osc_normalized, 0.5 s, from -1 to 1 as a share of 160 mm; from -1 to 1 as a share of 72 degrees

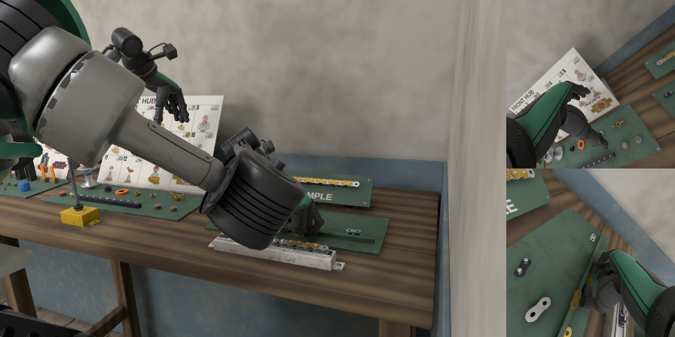R 485 -340 4, 0 0 -100, 2 -100 0, 18, tips 17 24 106, 17 70 108, 6 43 74, -10 40 66, -21 39 59. L 589 24 223, 0 0 -100, -100 0 0, 96, tips 15 12 123, 21 -106 124, 4 -106 125, -13 -107 122, -28 -104 102. Base. Camera -210 -598 370, 86 43 -28, 43 -90 -6

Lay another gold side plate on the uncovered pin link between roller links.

[0.000, -0.001, -0.016, 0.000, 0.000, 0.000, 0.78, 0.000, 0.032, 0.000, 0.002, -0.032, -0.003, 0.000, 0.000, 0.000, 0.000, 0.000, 0.000, 0.000, 0.000, 0.000, 0.000, 0.000, 0.000, 0.000, 0.000, 0.000, -1.00, 0.000, 0.000, 0.000, 0.000, 0.000, 0.000, 0.000, 0.000, 0.000, 0.000, 0.000, 0.000, 0.000, 0.000, 0.000, 0.000, 0.000, 0.000]
